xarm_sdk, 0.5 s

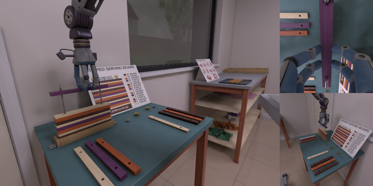R 840 -39 1039, -1 1 -100, 96 -28 -2, 16, tips 19 -15 146, 18 17 146, -18 16 146, -18 -16 145. Base. Camera 385 331 1132, 48 -85 -23, -87 -49 -4
arm.set_servo_cartesian([840.3, -39.3, 1038.9, -179.1, -0.6, 73.8])
arm.set_gripper_position(105)
arm.move_thumb(18.5, -14.9, 145.6)
arm.move_index(18.4, 16.7, 145.6)
arm.move_middle(-18.4, 15.9, 145.6)
arm.move_ring(-18.4, -15.7, 145.3)
base.move(0.0, 0.0, 0.0)

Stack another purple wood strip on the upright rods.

arm.set_servo_cartesian([840.5, -39.1, 970.0, -179.7, -0.1, 73.7])
arm.set_gripper_position(6)
arm.move_thumb(18.5, 5.8, 134.8)
arm.move_index(18.4, -14.2, 129.8)
arm.move_middle(-18.4, -15.0, 129.6)
arm.move_ring(-18.4, 13.7, 130.5)
base.move(-0.1, -0.1, 0.0)
